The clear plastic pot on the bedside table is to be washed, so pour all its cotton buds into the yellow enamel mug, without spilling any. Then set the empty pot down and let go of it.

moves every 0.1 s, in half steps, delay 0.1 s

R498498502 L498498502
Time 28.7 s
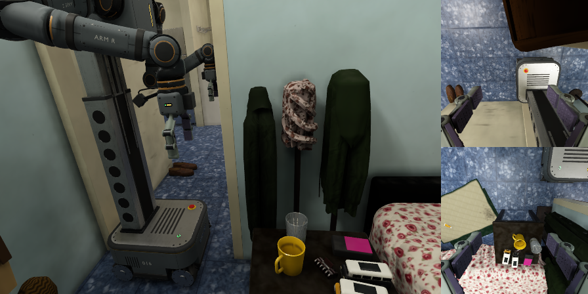C521 R470554388500600500517500598106e393470387 L486554554500600500483500402106e411523567

R500496502500502500500
R506494504502508500500
R516490505506518502500
R528486509510532502500
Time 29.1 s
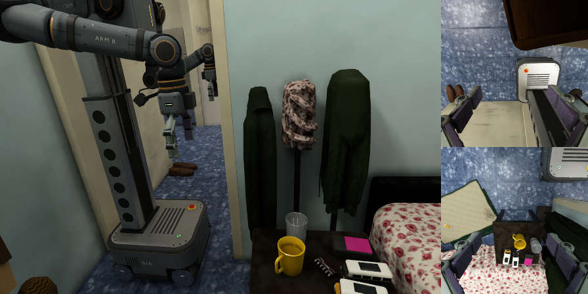C521 R470553389500600501519499598106e393472388 L486554554500600500483500402106e411523567

R542482512516546503500
R553478516520558503500 L500500502
R561476518524564505500
R565476520524568505500
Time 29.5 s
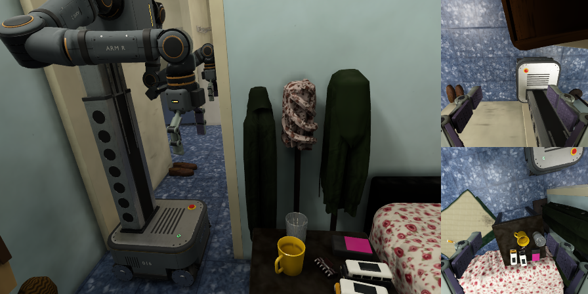C521 R476551390499600508539493592106e396484393 L486553554500600500483500402106e411523567

R567474520524568505500
R567474520524570505500
R567474520524570505500
R567474518526570505500
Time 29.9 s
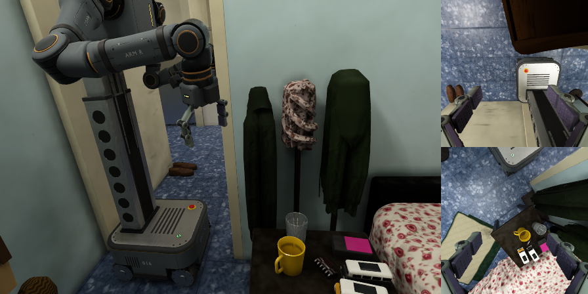C521 R488547393502597523573483566106e406494398 L487554554500600500483500402106e411523567

R569472518526570505500
R569472518524568503500
R567472518524568503500
R567474518524568503500
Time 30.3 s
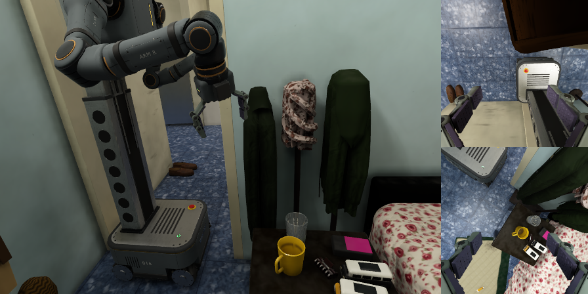C521 R499543395510593534593479531106e415498402 L487554554500600500483500402106e411523567

R567472516524570505500
R569472516524570505500
R567472516524570505500
R567474516524570503500
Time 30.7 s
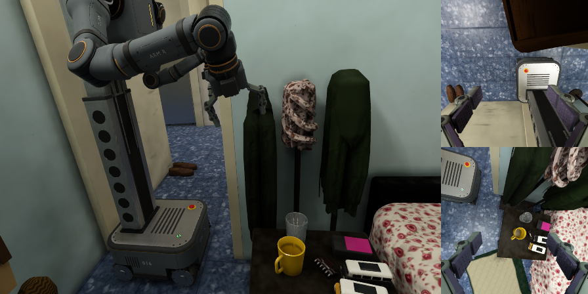C521 R509539397522589541598480491106e421498404 L486554554500600500483500402106e411523567

R567474516524568503500
R567472514524568503500
R567472514526568503500
R567472514524568503500
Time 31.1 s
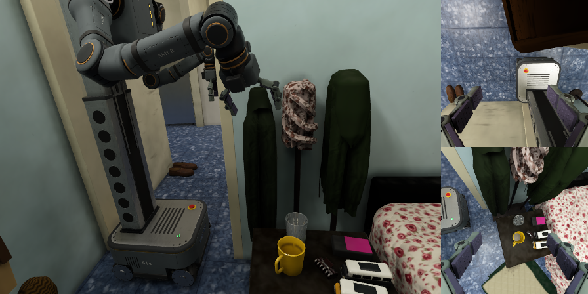C521 R520536400535584541588487454106e425499405 L486554554500600500483500402106e411523567

R560474512522564503500
R554476512520558503500
R542482510516546501500
R530486509512534500500
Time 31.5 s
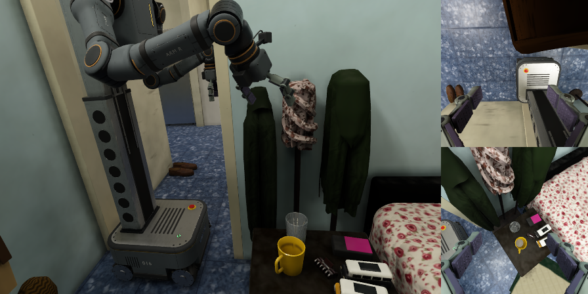C521 R530532401546580538567497426106e428500408 L487554554500600500483500402106e411523567

R518490505
R508494504504510500500
R502496502
hold
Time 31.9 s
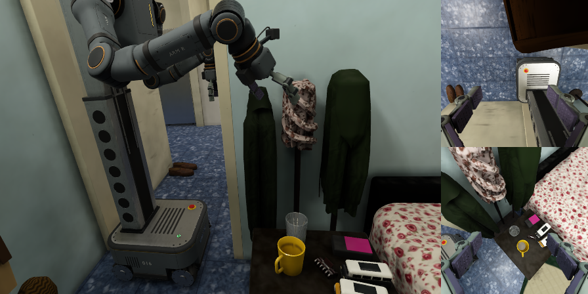C521 R533531402550579536558500419106e429501409 L487554554500600500483500402106e411523567

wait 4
R496494504
hold
hold
hold
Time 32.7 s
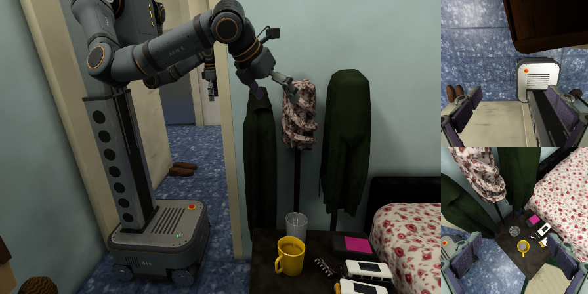C521 R533531402550579536557500418106e429501409 L487554554500600500483500402106e411523567

hold
R498498502
R498502502 L498504502
R498508502e502512502 L498510502e502510502
R498516502e502520502 L498518502e502520500
R498526502e502532500 L498528502e502532500
R498534502e502540500 L498536502e502540500
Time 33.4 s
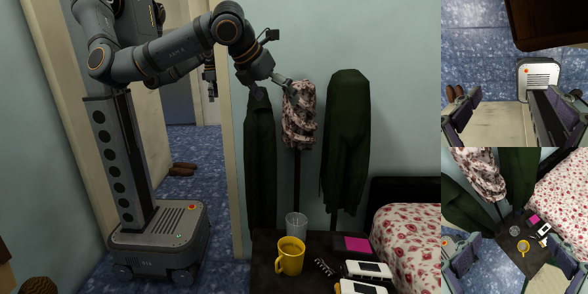C521 R533532402550579536557500418106e429502409 L486555554500600500483500402106e411524567

R498544500e502548500 L498546502e502548500
R498552502e502554502 L498554502e502554500
R498562502e502558504 L498562502e500556500
R498566502e502560504 L500566500e498556500
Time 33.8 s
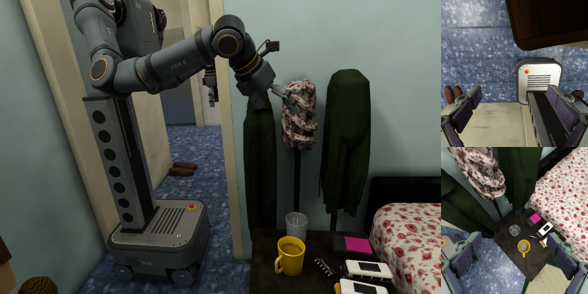C521 R533539402550579536557500418106e429509409 L486562554500600500483500402106e411531567

R498562502e502558504 L500562500e500556500
R498560502e502558502 L500560500e500556500
R498556502e502558502 L498556502e500556500
R498556502e502558502 L498556502e500558500
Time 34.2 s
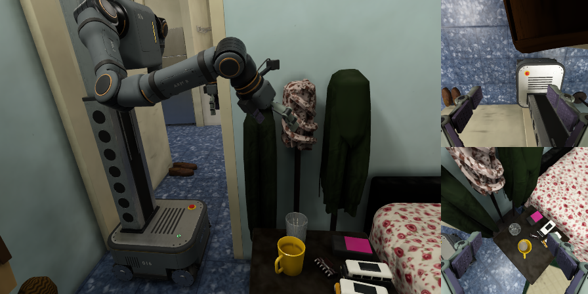C521 R533549402550579536558500418106e429518409 L487572554500600500483500402106e410540567

R498554502e502558502 L498556502e502558500
R498552502e502558500 L498554502e502558500
R498554502e502558502 L498556502e502558500
R498552502e502558500 L498554502e502558500
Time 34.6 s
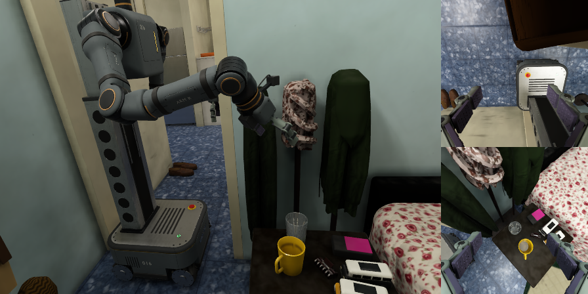C521 R533558402550579536557500418106e429527409 L486581554500600500483500402106e410549567

R498556502e502558502 L500558502e502558500
R498554502e502558502 L500556500e502558500
R498554500e502558502 L500556500e502558500
R500556500e502558502 L498556500e502558500
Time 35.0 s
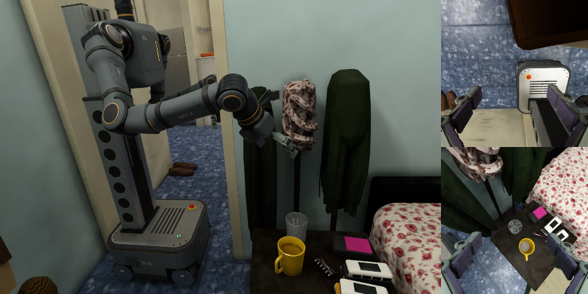C521 R533567402550579536557500418106e429536409 L486590554500600500483500402106e410558567

R498554500e502558502 L498556502e502558500
R498554502e502558502 L498556502e502558500
R498552502e502558502 L498554502e502558500
R498556502e502558502 L498556502e502558500
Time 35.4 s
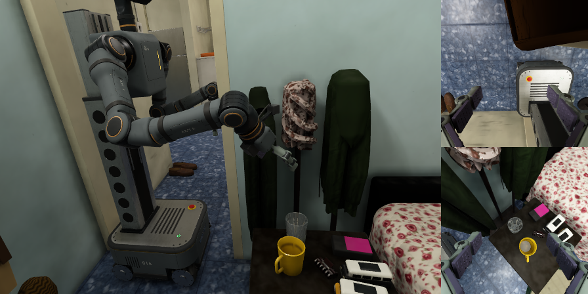C521 R533576402550579536557500418106e429545409 L486599554500600500483500402106e410567567

R500556502e502558502 L500556502e502558500
R500554502e502558502 L500556500e502558500
R500554502e502558502 L500558500e502558500
R498554502e502558500 L498556500e502558500
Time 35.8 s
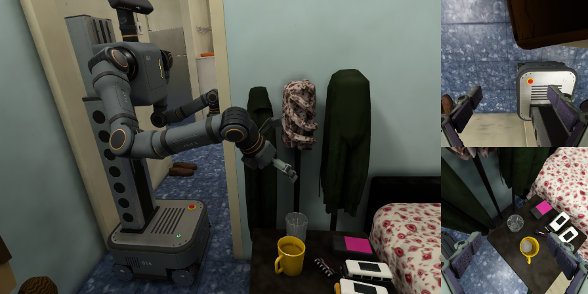C521 R533584402550579536557500418106e429554409 L486607554500600500483500402106e410576567

R498556502e502558502 L498556502e502558500
R498556502e500558502 L498556502e500558500
R498554500e502558500 L500554502e502558500
R498554500e502558500 L500556502e502558500
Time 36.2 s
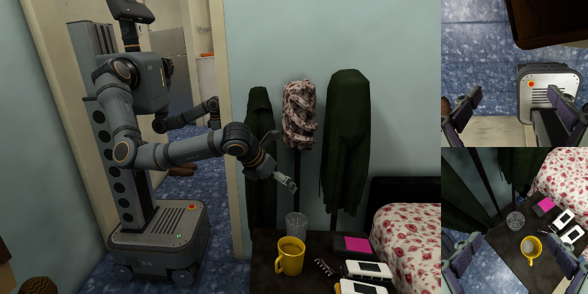C521 R533594402550579536557500418106e429563409 L486617554500600500483500402106e410585567

R498554500e502558502 L500558500e502558500
R498554502e502558502 L498556500e502558500
R498554502e502558502 L498556500e500558500
R500554502e502558502 L498556502e502558500
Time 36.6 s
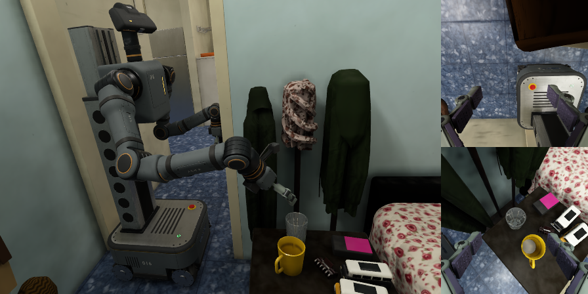C521 R533603402550579536557500418106e429572409 L486626554500600500483500402106e410594567

R500556502e502558502 L500558502e502558500
R500556502e502558502 L500556502e502558500
R498554502e500558502 L500556500e502558500
R498552500e500558500 L498554500e502558500
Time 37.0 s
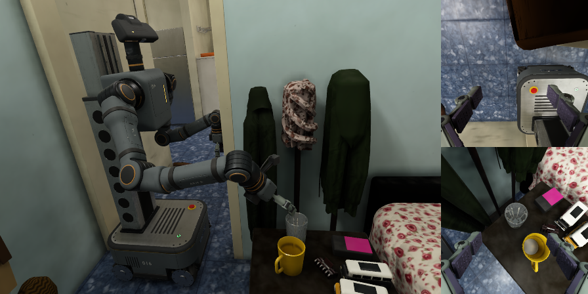C521 R533612402550579536557500418106e429581409 L486635554500600500483500402106e410603567

R498548500e502556500 L498550500e504558500
R498542500e502554498 L498544502e506558500
R500534502e502546498 L500536502e506550500
R500526502e502534500 L500526502e504536500
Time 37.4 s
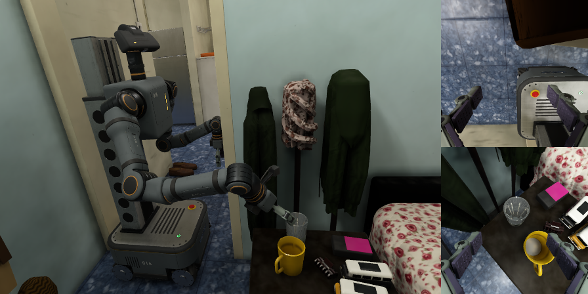C521 R533621402550579536557500418106e429590409 L486644554500600500483500402106e410612567

Re502520500 L500516500e502522500
hold
R498502500
hold
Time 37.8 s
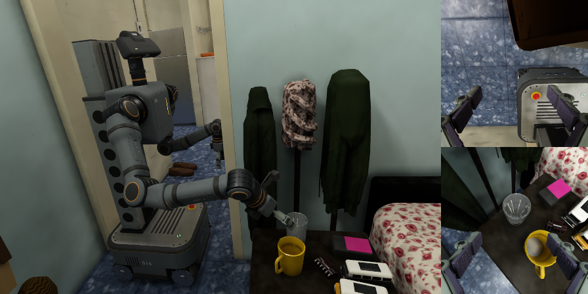C521 R533624402550579536557500418106e429595409 L486647554500600500483500402106e411617567

hold
hold
hold
R506506506
R514518511500500498500
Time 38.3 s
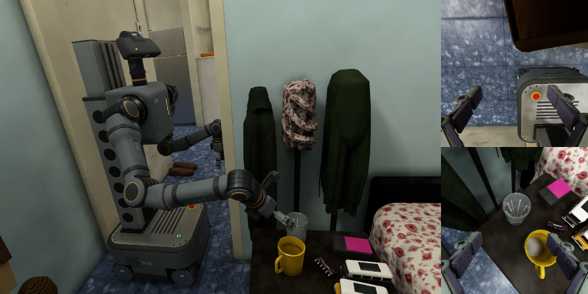C521 R533624402550579536557500418106e429595409 L486647554500600500483500402106e411617567

R531536521502500494500
R543552528506500490500
R553564534507500486500
R559568536509500484500
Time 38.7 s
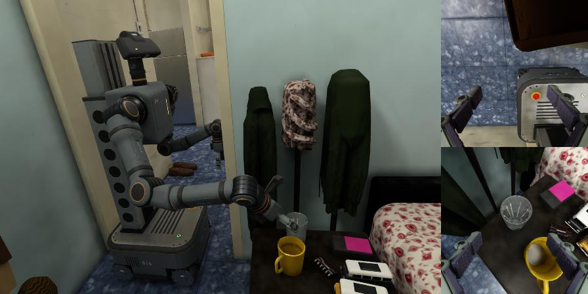C521 R537629405552577537558500418106e432596412 L486647554500600500483500402106e411617567

R559566538509502486500 L498500502
R557560538508502488500
R551552536
R543544530
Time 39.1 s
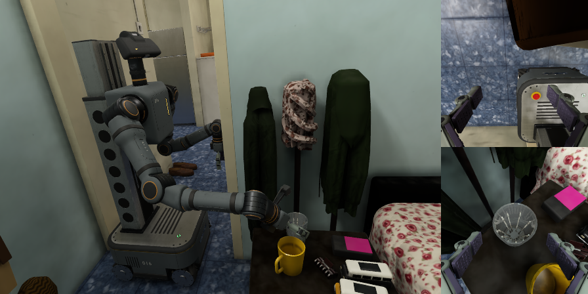C521 R546640410557571541558500418106e439598419 L486647554500600500483500402106e411617567

R533530523
R521520515
R510508510
R504502506
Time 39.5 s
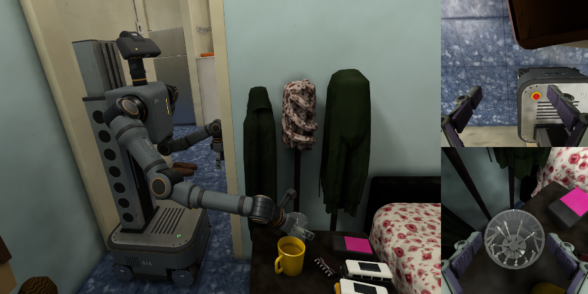C521 R552646414559570541557500418106e444597424 L486647554500600500483500402106e411617567

hold
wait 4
R500498500
R500498498
hold
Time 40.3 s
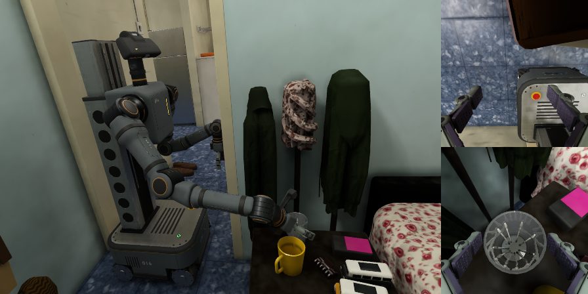C521 R553647415559570541557500418106e445597424 L486647554500600500483500402106e411617567

hold
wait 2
R498498502500500500460
R498498502500500500460
R498498502500500500460
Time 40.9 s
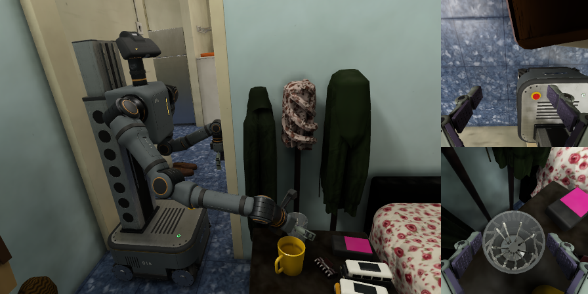C521 R553647414559570541557500418106e445597424 L486647554500600500483500402106e411617567

R500498500500500500460
R500498500500500500460
R500496500500500500473
hold
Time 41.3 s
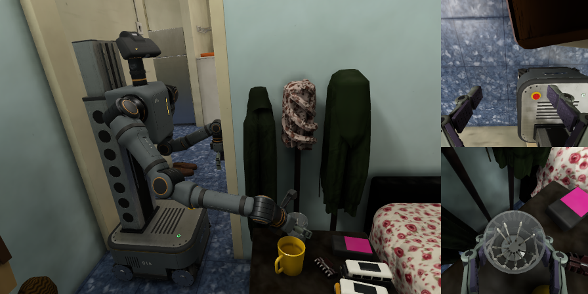C521 R553647415559570541557500418068e445597424 L486647554500600500483500402106e411617567

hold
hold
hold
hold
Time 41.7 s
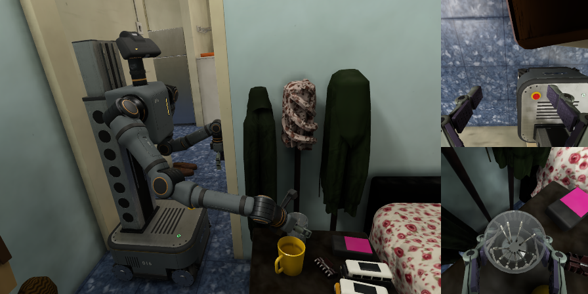C521 R553646414559570541557500418065e446597424 L486647554500600500483500402106e411617567

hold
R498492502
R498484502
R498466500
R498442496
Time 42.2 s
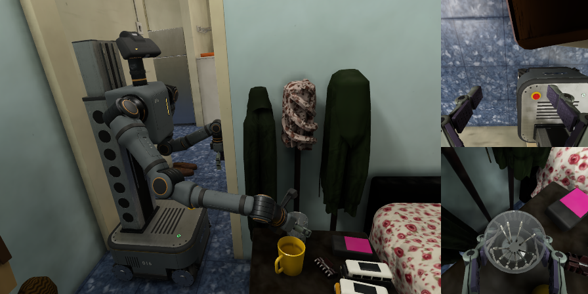C521 R553645415559570541557500418065e445597424 L486647554500600500483500402106e411617567

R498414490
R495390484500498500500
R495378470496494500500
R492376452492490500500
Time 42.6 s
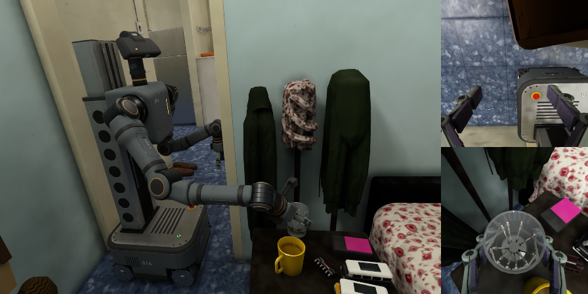C521 R552633413559570541557500418067e444596422 L486647554500600500483500402106e411617567

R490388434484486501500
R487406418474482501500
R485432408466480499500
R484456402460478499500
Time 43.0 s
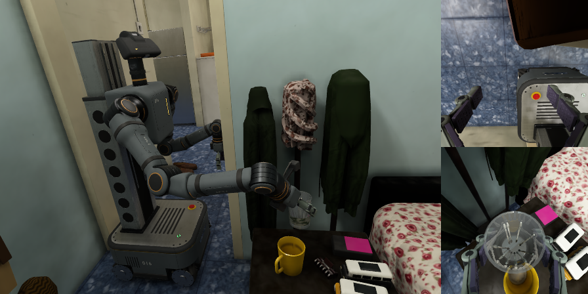C521 R551616402556574538563492423067e446589416 L486647554500600500483500402106e411617567

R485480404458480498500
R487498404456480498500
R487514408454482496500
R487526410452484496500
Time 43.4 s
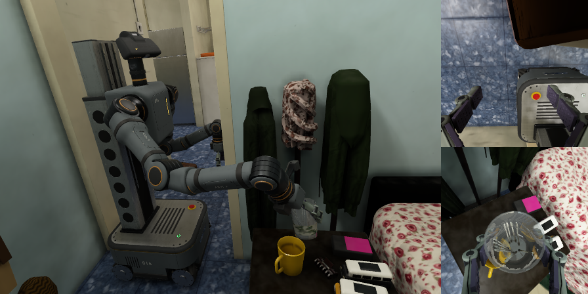C521 R549613389553580529571478433066e449582411 L486647554500600500483500402106e411617567

R487538414452486494500
R487550416452486492500
R487558422454488492500
R489562430458492492500
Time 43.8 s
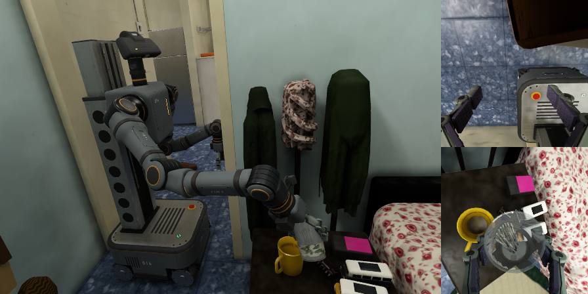C521 R547619373554583511575458449065e448581410 L486647554500600500483500402106e411617567

R492556444466494493500
R493544462474498495500
R495528476482500497500
hold
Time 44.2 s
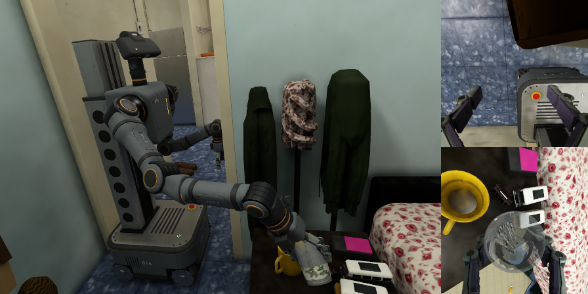C521 R546628365557582499575447460065e446583410 L486647554500600500483500402106e411617567

R498506496496500498500
hold
hold
hold
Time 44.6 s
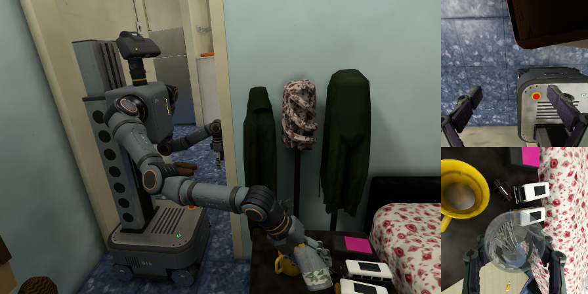C521 R546630363558582496575446462065e445585410 L486647554500600500483500402106e411617567

hold
R500496504494500498500
R498496504488500496500
R498496508476500495500
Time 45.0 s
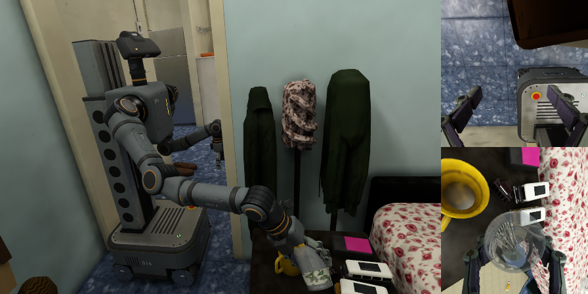C521 R546630363558581495575445463065e445585410 L486647554500600500483500402106e411617567

R496496510466500493500
R497494514458500492500
R497494516454500490500
R497492520452500488500
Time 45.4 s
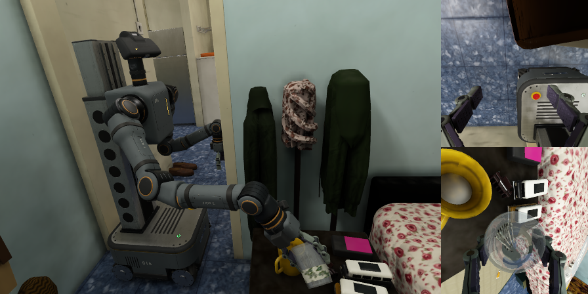C521 R546630365561577481572436473065e440591412 L486647554500600500483500402106e411617567

R497492520452500488500
R495492522452500488500
R495494522452500488500
R495494522450500488500
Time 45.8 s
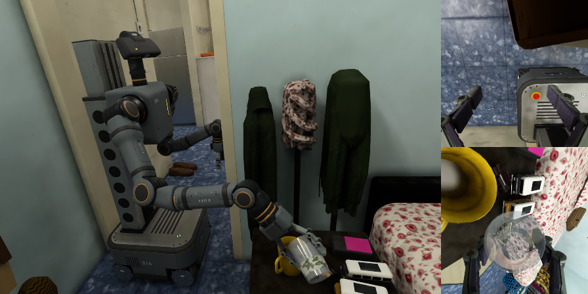C521 R545629368565565462568427491065e433599416 L486647554500600500483500402106e411617567

R495494522450500488500
R495492522450500488500
R495492522452500490500
R497492520456500490500
